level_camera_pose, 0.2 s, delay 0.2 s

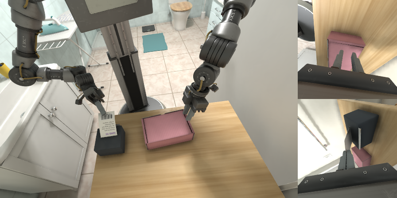R -274 506 366, 53 31 -79, -4 94 34, 0. L 106 525 338, -26 95 -16, 19 -11 -98, 26. Base. Camera 645, -9 76 64, 99 12 0
R432627342553531421496594534000 L527631334474595484519489402026 B500500500

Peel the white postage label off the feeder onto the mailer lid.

R449618340577541451474590534000
